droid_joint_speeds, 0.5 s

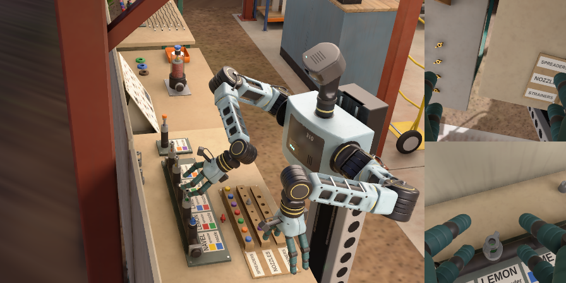R joints 121 4 -113 95 -104 91 28, 538 -34 1059, 64 -39 -66, -52 -85 0, 47, tips 18 -31 131, 19 31 131, -19 31 131, -19 -31 131. L joints 135 65 -117 87 -73 106 -70, 462 401 1126, 0 0 -100, 0 -100 0, 112, tips 19 66 131, 19 -66 131, -19 -66 131, -19 66 131. Torso joints 678. Base. Camera 1113 1166 2076, -40 -74 -54, -89 45 5

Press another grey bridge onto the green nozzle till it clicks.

[-0.14, 0.10, 0.25, -0.47, 0.48, 0.08, -0.31, 0.58, 0.000, 0.000, 0.000, 0.000, 0.000, 0.000, 0.000, 0.000, 0.000, 0.000, 0.000, 0.000, 0.00, 0.00, 0.00, 0.00, 0.00, 0.00, 0.00, 0.00, 0.000, 0.000, 0.000, 0.000, 0.000, 0.000, 0.000, 0.000, 0.000, 0.000, 0.000, 0.000, 0.000, 0.000, 0.000, 0.000]
